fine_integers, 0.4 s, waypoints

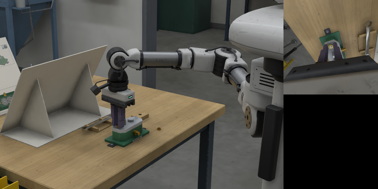R 745 103 71, 1 1 -100, 99 10 1, 19. Base. Camera -402 1027 683, 70 -63 -33, -67 -74 0
74477,10333,7119,21023,23343,138,1868,0,0,0

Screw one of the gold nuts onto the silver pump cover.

74484,10346,7152,8935,30080,155,1868,10,-15,0
